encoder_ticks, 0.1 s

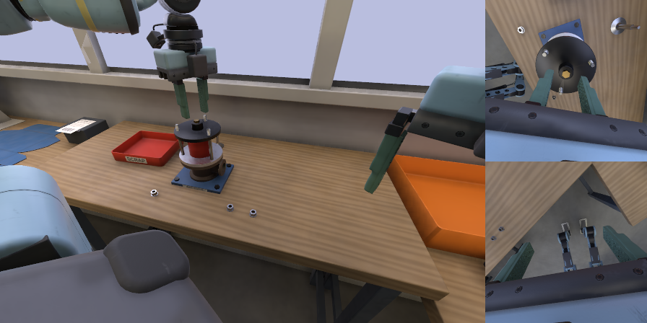R joints 153 9 -84 87 120 -101 82, 432 17 207, 0 0 -100, 0 -100 0, 110. L joints 27 125 18 100 126 -93 108, 425 446 195, 0 0 -100, 100 0 0, 40. Torso joints 320. Camera 202 63 357, 57 58 -58, 71 -70 0
3786,2152,1088,3038,3408,900,2984,110,2357,3474,2249,3184,3483,992,3282,40,320

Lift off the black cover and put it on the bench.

3786,2151,1088,3037,3408,899,2984,110,2355,3464,2241,3201,3471,1006,3287,40,320
